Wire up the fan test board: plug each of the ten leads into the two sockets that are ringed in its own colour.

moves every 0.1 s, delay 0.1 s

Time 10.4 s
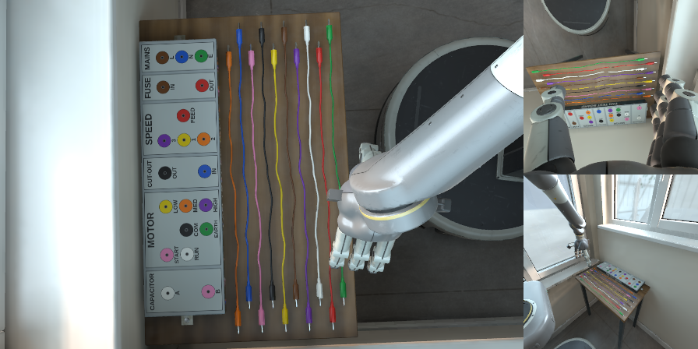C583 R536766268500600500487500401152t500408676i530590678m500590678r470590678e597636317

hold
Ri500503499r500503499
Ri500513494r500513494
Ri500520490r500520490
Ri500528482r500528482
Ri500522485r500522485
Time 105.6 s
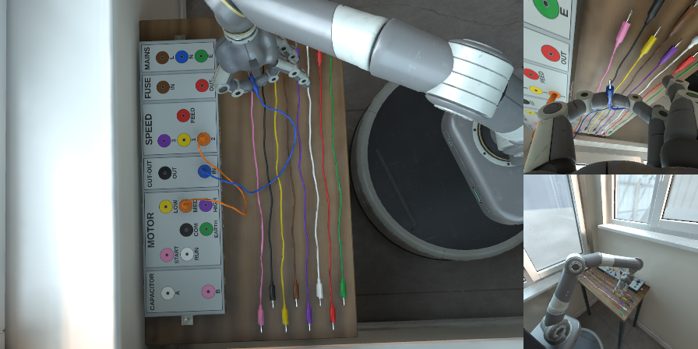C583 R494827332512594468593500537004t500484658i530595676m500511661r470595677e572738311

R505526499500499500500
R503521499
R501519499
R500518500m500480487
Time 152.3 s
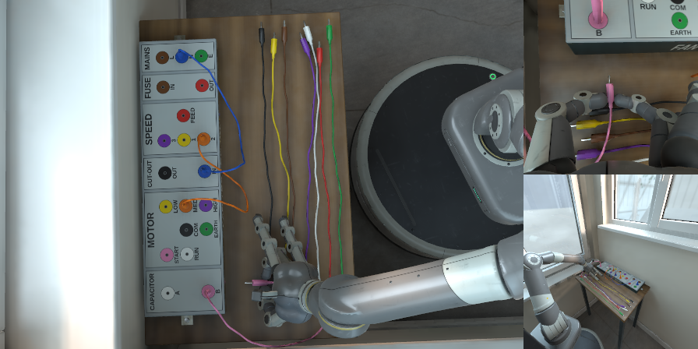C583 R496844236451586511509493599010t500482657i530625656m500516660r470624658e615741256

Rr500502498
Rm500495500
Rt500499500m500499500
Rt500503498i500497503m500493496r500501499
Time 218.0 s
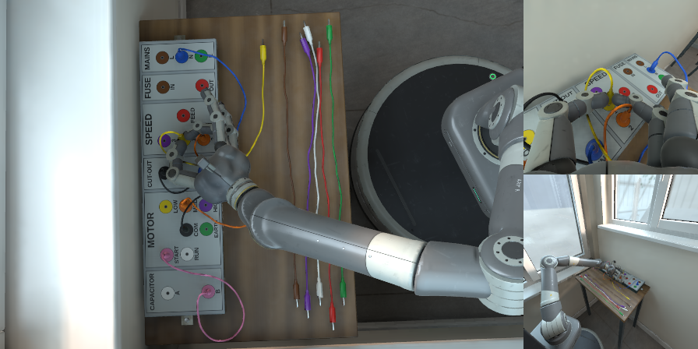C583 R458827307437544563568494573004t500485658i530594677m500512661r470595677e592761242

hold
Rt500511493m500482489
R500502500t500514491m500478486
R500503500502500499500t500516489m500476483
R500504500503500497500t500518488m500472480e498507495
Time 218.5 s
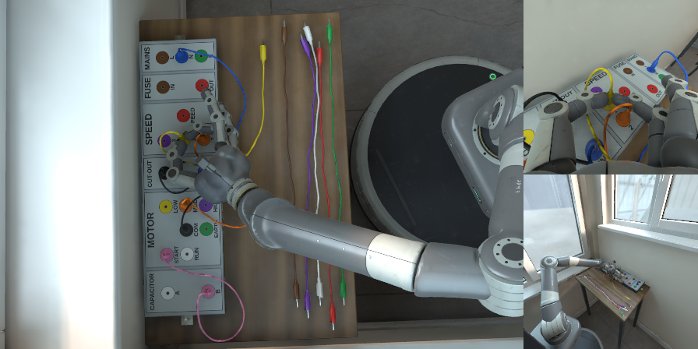C583 R458827307437544564568493573004t500485658i530594677m500512661r470595677e591762241

R500504500503500497500t500519487m500470477e498508495
R501504501502500498500e498506496
Re499506496
R501503502
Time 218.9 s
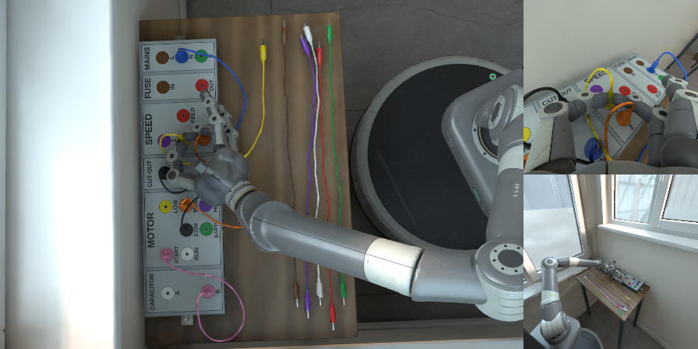C583 R458828307438544565568489573004t500485658i530594677m500512661r470595677e591765239

hold
hold
R500500500500500500500
hold
hold
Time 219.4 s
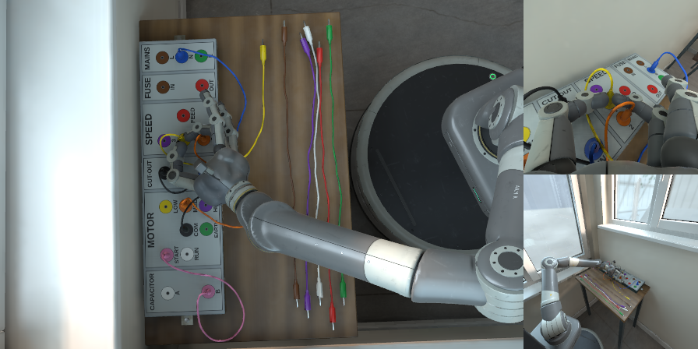C583 R458828306437544565568489573004t500485659i530594677m500512661r470595677e591766239

hold
Rt500520487r500500499
Rt500516489i500507497m500475482r500503498
Rt500506495i500519490m500489492r500518490
Rt500498499i500523487m500502498r500523487
Rt500496499i500521486m500505498r500521487
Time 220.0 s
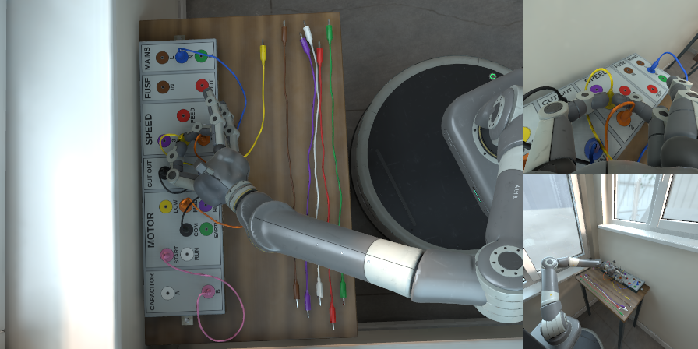C583 R458828307438544565568489573004t500485658i530610669m500512661r470609669e591766239

Rt500496500i500513490r500514490
hold
Rt500499500i500505496r500505495
Ri500505496m500500501
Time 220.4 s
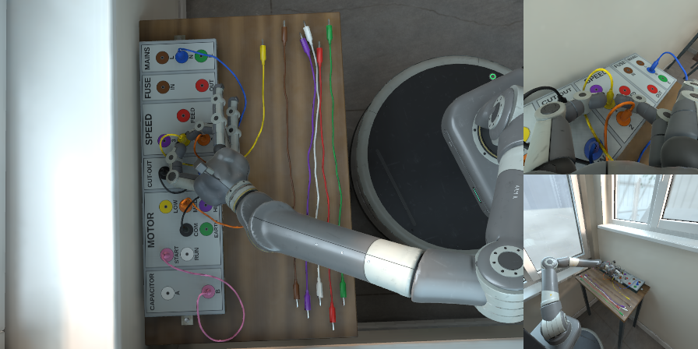C583 R458828307438544565568489573012t500481658i530620661m500517659r470621660e591766239

R499500502497500495500i500504496r500504496
R499499504494500490500r500503497e490474527
R498497505492499488500i500503498r500503497e489469534
R498497502491498487500i500505496r500503497
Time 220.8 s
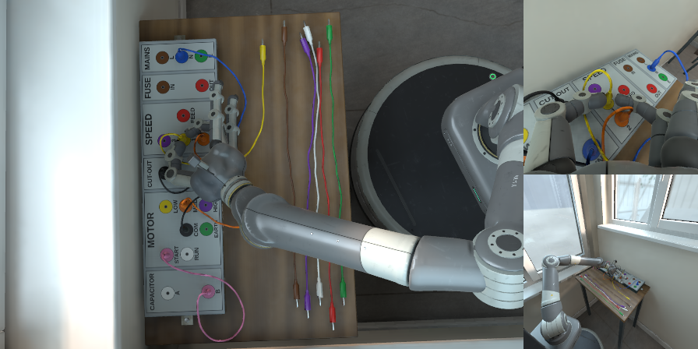C583 R457828308442553562567486573012t500481658i530621660m500517660r470620661e589760244

R497496503491498487500i500504497r500503497
R497496504491498488500i500501499r500503497
R498497502494499492500r500503497
R499498500497499497500r500507494
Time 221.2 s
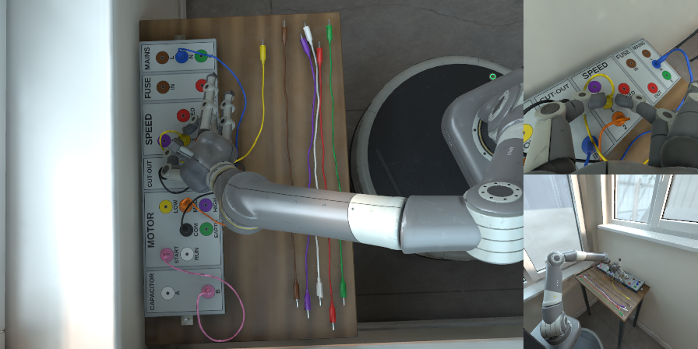C583 R456827309452570553562484577012t500481658i530625657m500517660r470618663e584748261

hold
Rr500507494
R500500501t500502500m500497500
R500500502t500505500m500495500
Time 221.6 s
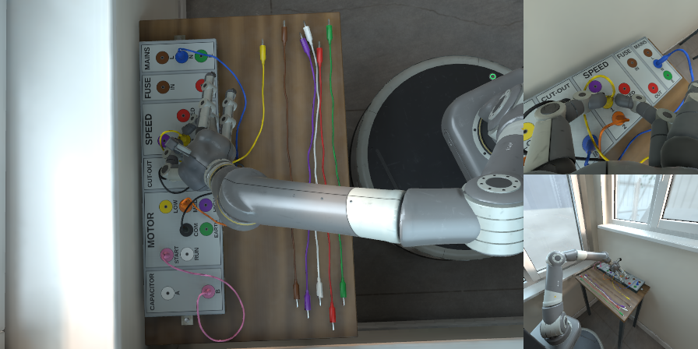C583 R456827308452571552561484578012t500481658i530625657m500516660r470624657e583747263

R500500503m500495500
Rt500499500m500495499
R500502502t500502499m500496498
R500503502t500511494i500496504m500483489r500497502
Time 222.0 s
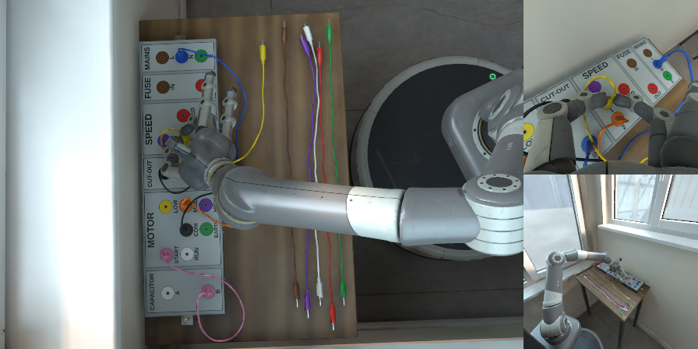C583 R456827309452571552561484578006t500483658i530625657m500512661r470625657e583747264

R500505500t500519488i500493506m500473480r500493506
R500506500t500522485i500493506m500468475r500492507
R500508501t500522485i500492506r500492506
R501510501i500492506r500492506
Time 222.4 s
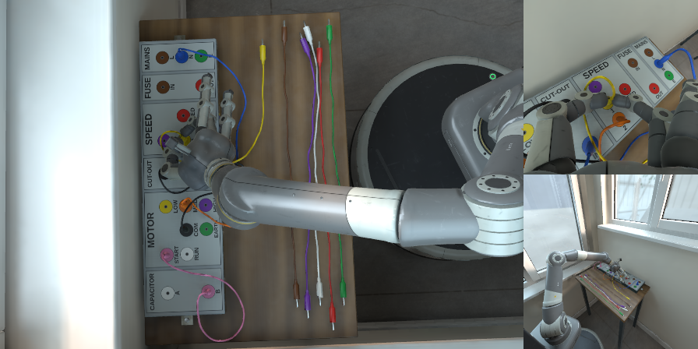C583 R456828309452571551561485578005t500484658i530618663m500512660r470617664e582747263

R501512501i500492506r500492506
R500512501t500522485i500492505m500467475r500492505
R500513502i500492505r500492505
Ri500492505r500496503
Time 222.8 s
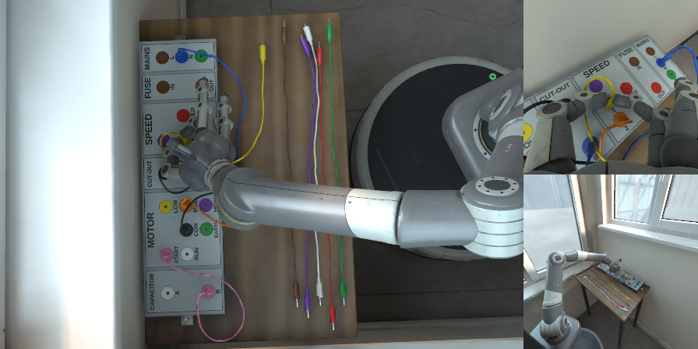C583 R456829308451571551561485578005t500484657i530607670m500512659r470606671e582748263

Rt500522486i500492505r500495503
hold
Rr500501499
hold
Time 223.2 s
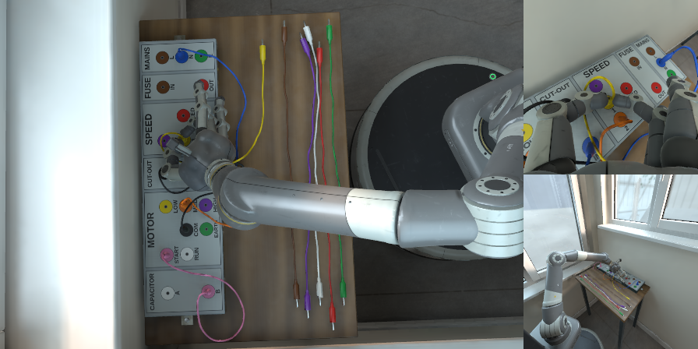C583 R456829308451571551561485578005t500484657i530600675m500512659r470598676e582748263

R501508502
R501502502r500506497
R501500502t500518489i500505497m500473481r500506497
Rt500508495i500513492m500488492r500511493
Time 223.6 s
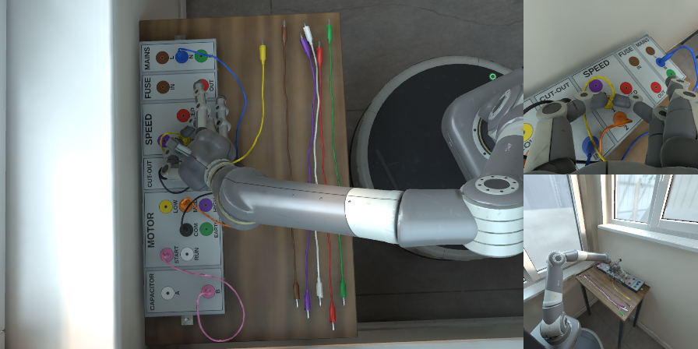C583 R456829308452571551561485578004t500484658i530600675m500512660r470604673e582747263

Rt500499499i500522485m500503499r500516488
Rt500497500i500519486m500506500r500512491
Rt500496500i500513489m500508501r500509493
Rr500505496
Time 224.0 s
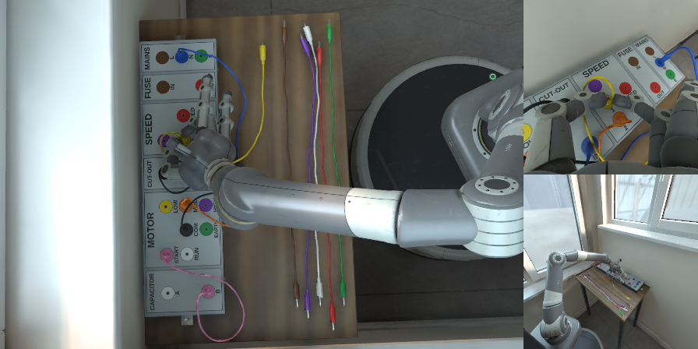C583 R456829309452571552561485578009t500482658i530620661m500514659r470617664e582747263

Ri500505496m500502500r500505496
R501500500t500497500m500501500r500505495
R505494496t500497500
R509486491t500498500i500504496r500504496
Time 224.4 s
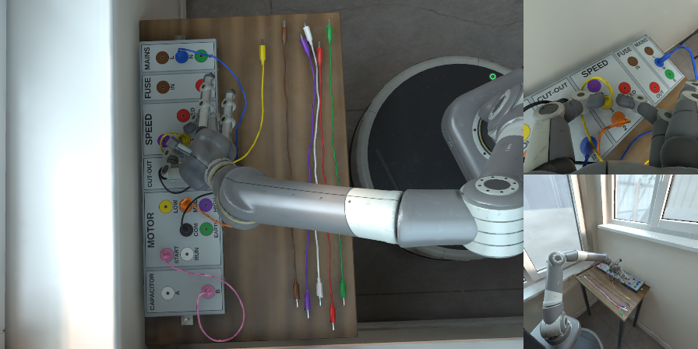C583 R457829309453571552561484578016t500479658i530622659m500519660r470621660e582747263

R509480484t500500501r500503497
R507478478t500501500r500503497
R505477473t500501500i500504496
R505476471i500503497r500503497
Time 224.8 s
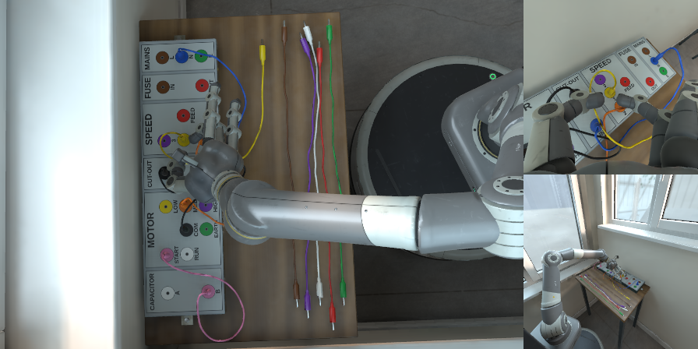C583 R460820301452571552561485578018t500478658i530622660m500519660r470619662e588745262

R510482485500503499500r500506495
R517490505499505499500
R523495528498507499500
R527498543497509499500i500503497
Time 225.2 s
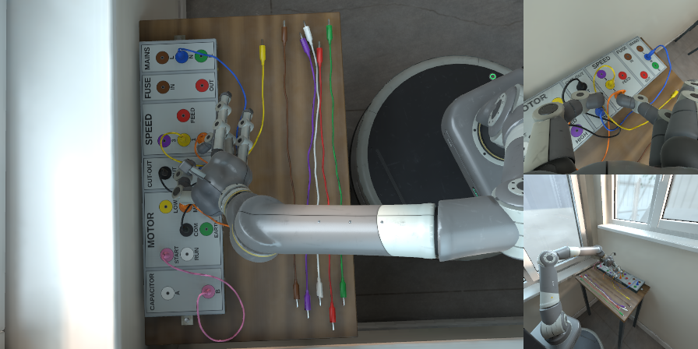C583 R468813300456572554566485574017t500478658i530621661m500519660r470623658e594741263

R527500550497510498500e509485521
R527500551498511498500
R528500551498512498500i500503497
R528500549498512498500
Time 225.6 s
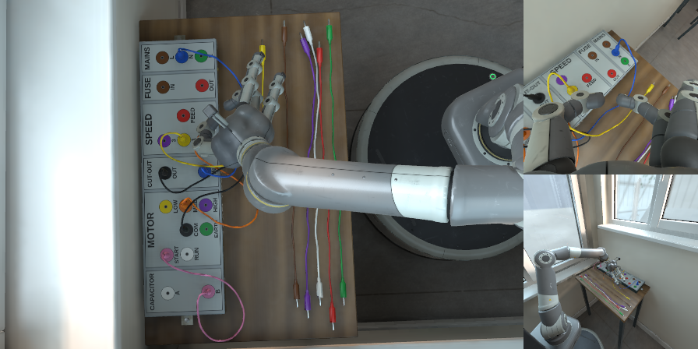C583 R479813320465575556575486564017t500478658i530620661m500519660r470624657e597737270

R528500550498511499500i500503497
R527501550499511499500i500503497
R526510546499511498500i500503497
R523523541499509498500i500503497
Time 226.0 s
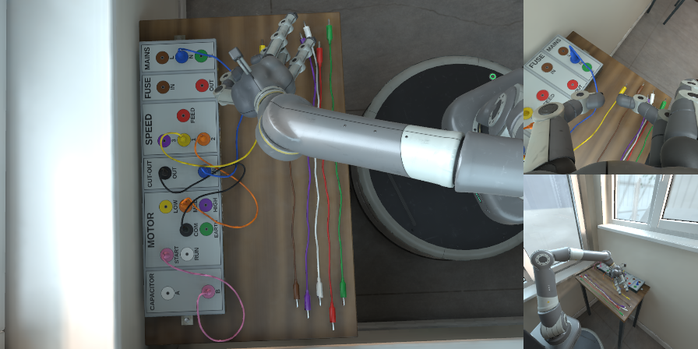C583 R491814342476577559585487551017t500478658i530618663m500519660r470624657e599733277

R516533530500506499500e487504501
R509538517500504500500
R504532507
R502522502i500506495
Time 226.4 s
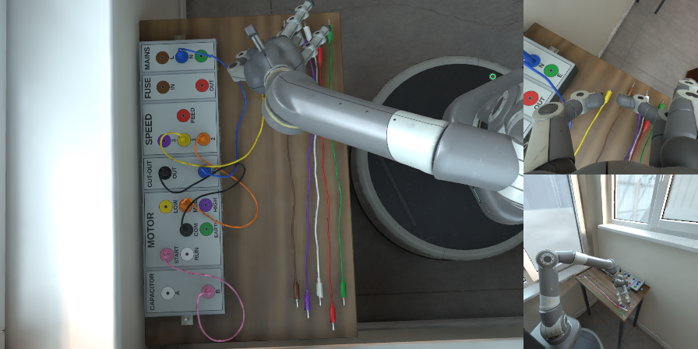C583 R497830354482578560589486544017t500478658i530615665m500519660r470625657e593735277

R501511500500500500500
hold
R500500499i500505496
R500500499i500505496
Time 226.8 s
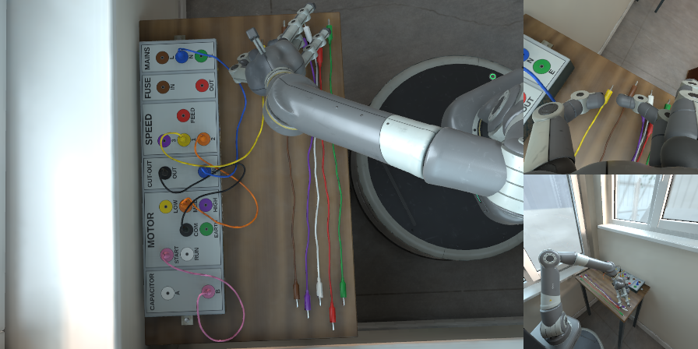C583 R498833354482578560589486544017t500478658i530619662m500519660r470625657e591736275

Ri500505496
R499506500i500504496
R500514500i500503497
R500519500
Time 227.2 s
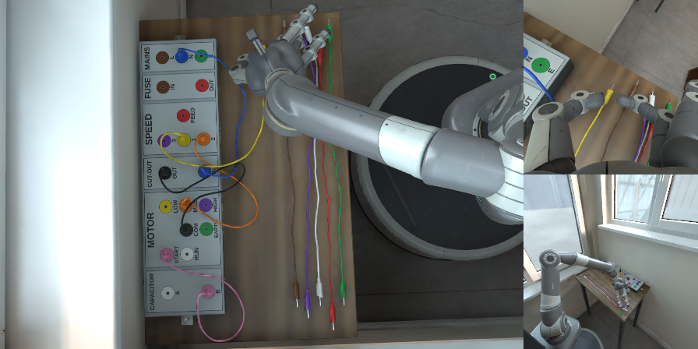C583 R497836353483578560589486544017t500478658i530623658m500519660r470625657e590737274

R500520500
R500518500
R500513500
R500507500
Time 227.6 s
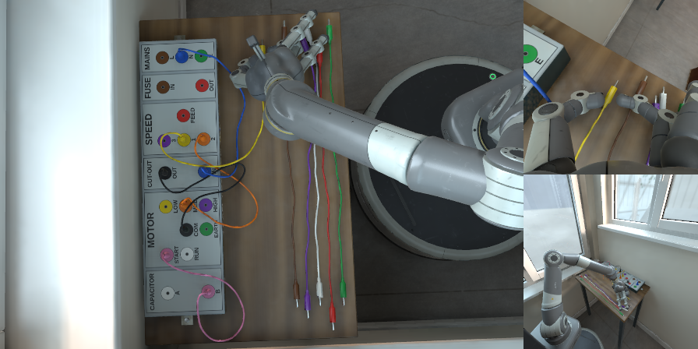C583 R498843354483578560589486544017t500478658i530624657m500519660r470625657e586740273

hold
hold
Rt500502501m500497500
Rt500504501m500495500
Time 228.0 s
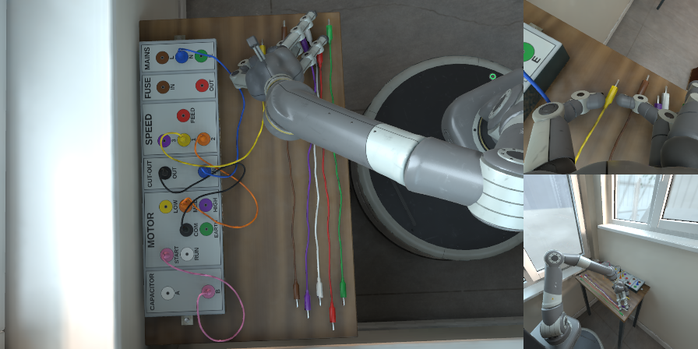C583 R497844354482578560589486544016t500479657i530624657m500519660r470625657e585740272

Rm500495500
Rt500504501m500495500
Rt500504501m500495500
Rt500502499i500499501m500494497r500499501
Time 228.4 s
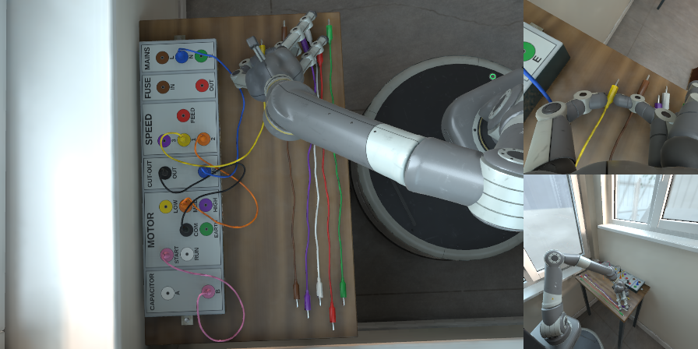C583 R497844353482578560589487544009t500483658i530624657m500515661r470625657e585740272

Rt500502498i500496504m500493496r500497502
R501497501t500503498i500494505r500496503
R500490500r500497503
R500483500m500495498r500494505
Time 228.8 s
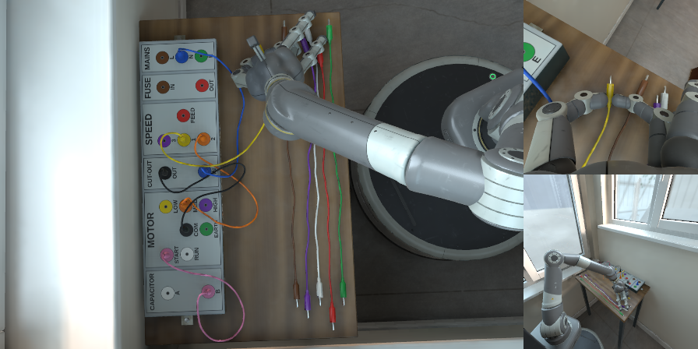C583 R498842354483578560589486544005t500483658i530620661m500512659r470621660e586740272

R500479500t500504498i500494504m500494497r500492506e510492508
R500480500i500492506m500493497r500492506e510492508
R500483500t500505497i500492506m500492496r500492506
R500488500i500492505r500492505
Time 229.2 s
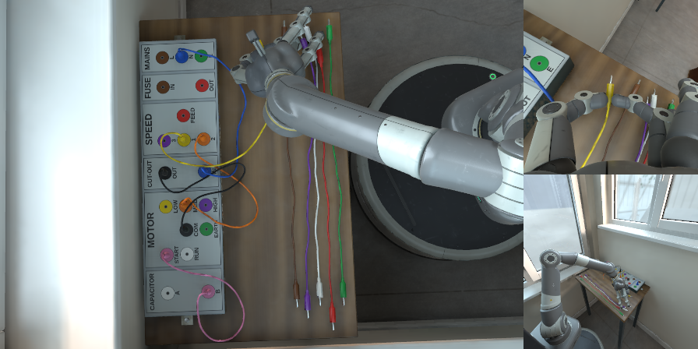C583 R498833353482578560589486544004t500483658i530612667m500511659r470613666e591736276

R500493501t500506497i500492505r500492505
Ri500492505r500492505
Ri500492505r500492505
Ri500492504r500493504
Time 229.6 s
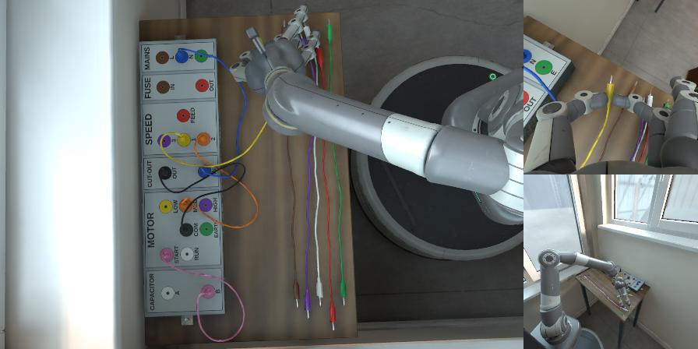C583 R498831354482578560589486544004t500484658i530603673m500511660r470603673e592736276

hold
R500499500m500491495
R497490498496501501500t500508495i500497501m500487493r500498500
R494477496491502502500t500509495r500498501
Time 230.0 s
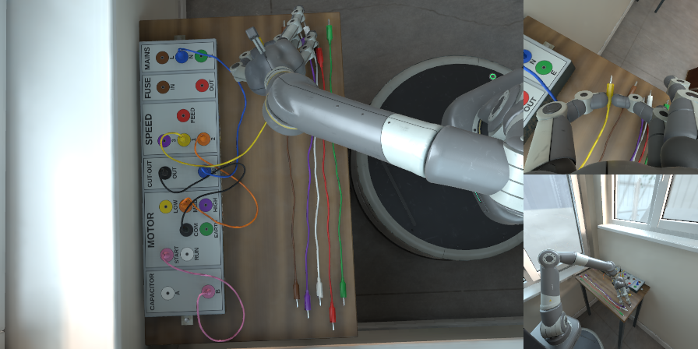C583 R497831353483579559589487544004t500484658i530597675m500511660r470599675e592736276

R492464496484505503500m500486493r500497501
R489454494478507503500t500510494m500484491
R486451494476509501500t500511494m500483490e493495527
R485453493475510499500t500512493i500502499m500482489r500501499e475506509
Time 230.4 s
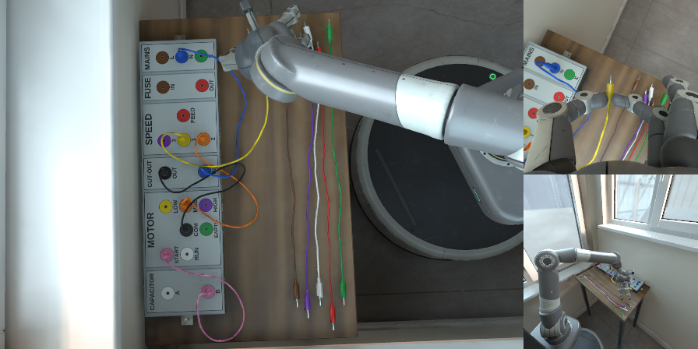C583 R493811350484592535593503535004t500484658i530595676m500511660r470595676e594730291

R480464486477510497500t500513492i500504498m500481488r500503498e460516500
R474478478480511495500i500505498r500505498
R472489471482512493500i500505498m500480487r500505498
R480496459486515490500t500514491i500504498m500479487r500504498
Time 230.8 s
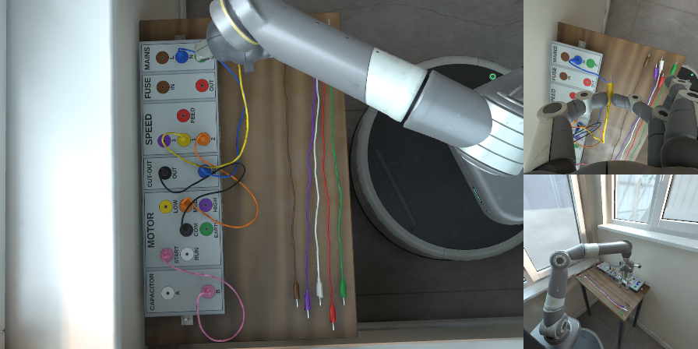C583 R484800342493599510598505520004t500484659i530599674m500511660r470599674e581736291

R491500447490518489500t500515491m500479486
R497502439496519493500
R501501440500519497500t500516490m500477485
R503501444500518503500i500499500m500477484r500499500
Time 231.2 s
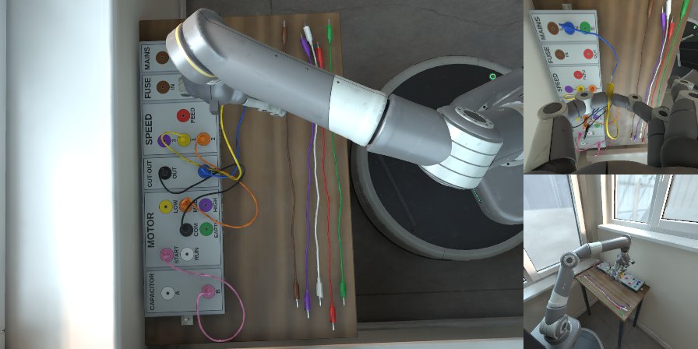C583 R481800319505600500600495493004t500484659i530602673m500511660r470602673e569744288

R503501450498516509500
R503500452495515513500t500517489i500498501m500476483r500498501
R501500452489515515500
R494500454484515515500t500518488i500498501m500474482r500498501
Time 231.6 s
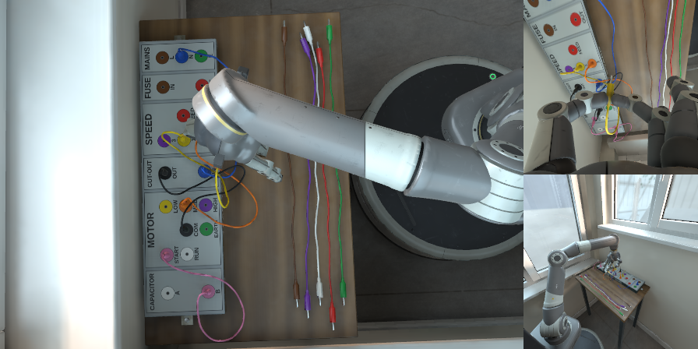C583 R481800293487599492593510465003t500484659i530600673m500511660r470600673e585740273

R483500460480514515500
R470501468476512514500t500518487i500497502m500473481r500498501
R459501480474510512500
R452502489473509510500t500519486i500497502m500472480r500497502
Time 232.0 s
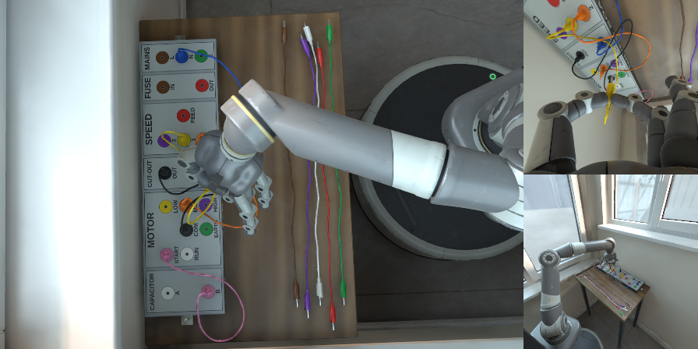C583 R471800279466589469583512446003t500484659i530598674m500511660r470598674e590738272

R448505493472507509500
R453511496475505507500
R468523500482503505500
R484529500489502504500
